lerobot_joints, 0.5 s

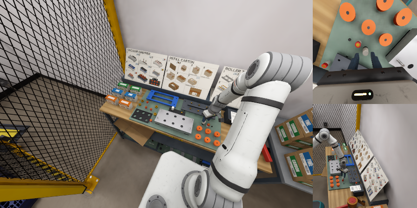R joints -3 39 116 0 24 -40, 529 24 858, 0 0 -100, -69 73 0, 35. Torso joints 549. Base. Camera -9 185 1573, 55 28 -79, 46 -89 0
{"j1.pos": -2.9, "j2.pos": 39.5, "j3.pos": 116.4, "j4.pos": -0.1, "j5.pos": 24.0, "j6.pos": -40.3, "grip.pos": 32, "t1.pos": 548.9, "forward.pos": 0.0, "left.pos": 0.0, "turn_left.pos": 0.0}

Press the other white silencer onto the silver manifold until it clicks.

{"j1.pos": -2.9, "j2.pos": 40.7, "j3.pos": 116.4, "j4.pos": 0.1, "j5.pos": 22.8, "j6.pos": -40.5, "grip.pos": 32, "t1.pos": 548.9, "forward.pos": 0.2, "left.pos": 0.0, "turn_left.pos": 0.0}
